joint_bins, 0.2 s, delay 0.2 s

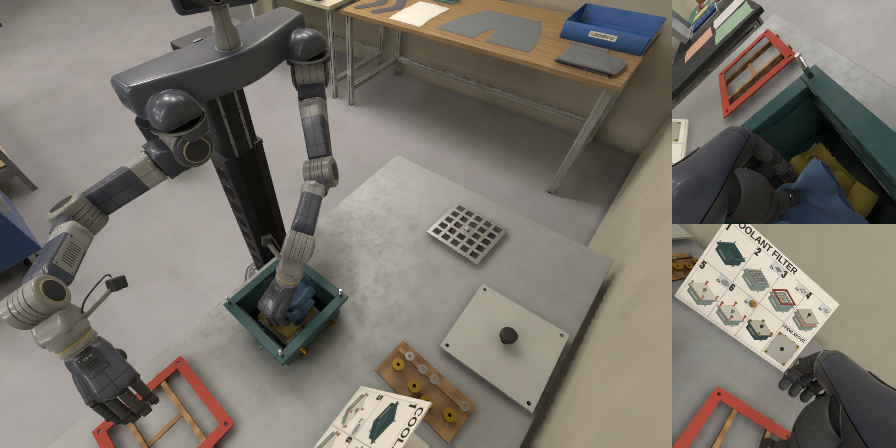R joints 96 78 -69 74 91 -68 -28, 430 -599 240, 9 0 -100, 100 1 9, 55, tips 15 12 124, 21 82 125, 4 82 125, -13 82 121, -28 84 109. L joints -43 55 -17 40 34 -68 -39, 414 -288 52, 0 8 -100, 1 100 8, 0, tips 16 -37 125, 24 -52 126, 4 -52 126, -13 -47 121, -28 -49 109. Torso joints 646. Base. Camera 850 -464 916, -47 44 -76, 73 68 -5

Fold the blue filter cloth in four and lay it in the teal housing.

128 128 128 128 128 128 128 146 128 128 128 128 128 128 128 128 128 128 128 128 128 128 128 128 126 130 129 130 132 125 0 128 128 128 128 128 128 128 128 128 128 128 128 128 128 128 128 128 128 128
